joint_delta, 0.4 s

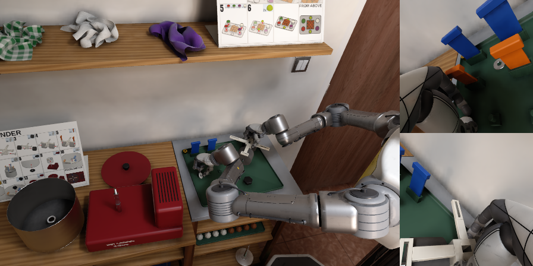R joints 45 42 -66 112 20 -87 92, 629 -148 912, 1 4 -100, 96 -27 0, 18, tips 15 28 133, 17 77 135, 7 48 68, -11 46 60. L joints 61 36 -89 89 26 -66 85, 705 129 844, 0 18 -98, -100 1 0, 3, tips 16 -37 133, 17 -65 133, 7 -47 76, -11 -43 68. Torso joints 808. Base. Camera 176 842 1915, 46 -58 -67, -74 -67 7

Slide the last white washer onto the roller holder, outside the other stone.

R502502502505502495500485t501540482i506457481m500500500r500499501 L500501500501499499501503t500502502i499496501m499500505r500500503 B500500500
